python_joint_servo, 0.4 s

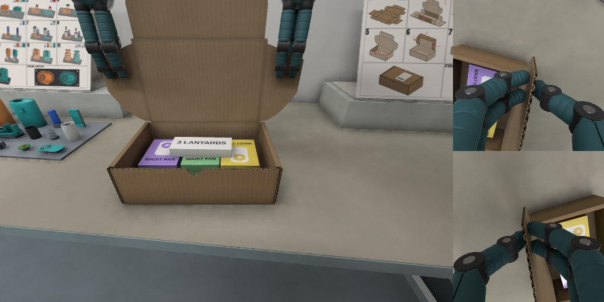R joints 106 40 -91 68 106 -81 -118, 569 -108 187, 2 0 -100, -97 25 -2, 0, tips 0 -8 145, 12 6 146, -12 8 147. L joints 97 51 -80 72 98 -87 -125, 571 200 185, 2 0 -100, 97 24 2, 1, tips 0 10 145, 12 -7 146, -12 -9 146. Torso joints 478. Base. Head 0 33. Camera 197 0 252, 84 0 -55, 0 -100 0
right.servo_j([1.848, 0.707, -1.581, 1.188, 1.847, -1.416, -2.056])
right.gripper.move(0.000)
right.move_thumb(0.000, -0.008, 0.145)
right.move_index(0.012, 0.006, 0.146)
right.move_middle(-0.012, 0.008, 0.147)
left.servo_j([1.693, 0.896, -1.390, 1.265, 1.706, -1.510, -2.174])
left.gripper.move(0.001)
left.move_thumb(0.000, 0.010, 0.145)
left.move_index(0.012, -0.007, 0.146)
left.move_middle(-0.012, -0.009, 0.146)
torso.move(0.478)
base.move(0.000, 0.000, 0.000)
head.move(0.000, 0.579)

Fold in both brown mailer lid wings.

right.servo_j([1.884, 0.743, -1.625, 1.323, 1.853, -1.356, -1.452])
right.move_thumb(0.000, 0.004, 0.139)
right.move_index(0.012, 0.000, 0.143)
right.move_middle(-0.012, -0.004, 0.142)
left.servo_j([1.703, 0.944, -1.406, 1.405, 1.703, -1.471, -1.566])
left.gripper.move(0.000)
left.move_thumb(0.000, -0.004, 0.139)
left.move_index(0.012, 0.000, 0.142)
left.move_middle(-0.012, 0.001, 0.142)
